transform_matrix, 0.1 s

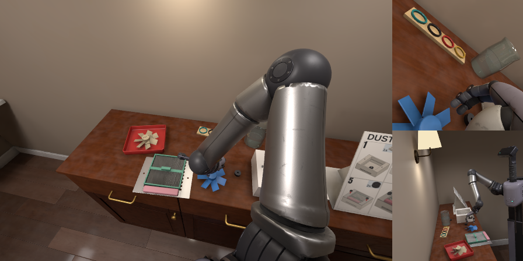R 358 -285 925, 0 1 -100, 26 -97 0, 48, tips 13 9 104, 20 69 105, 6 70 106, -8 34 55. Base. Head -33 46. Camera 118 -47 1486, 58 -38 -72, -55 -83 0
matrix: 0.966 0.259 0.004 0.358 0.259 -0.966 0.006 -0.285 0.006 -0.005 -1.000 0.925; gripper: 0.048; thumb: 0.013 0.009 0.104; index: 0.020 0.069 0.105; middle: 0.006 0.070 0.106; ring: -0.008 0.034 0.055
base: 0.000 0.000 0.000
head: -0.585 0.798

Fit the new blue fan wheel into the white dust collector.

matrix: 0.966 0.258 -0.001 0.358 0.258 -0.966 0.002 -0.286 0.000 -0.002 -1.000 0.925
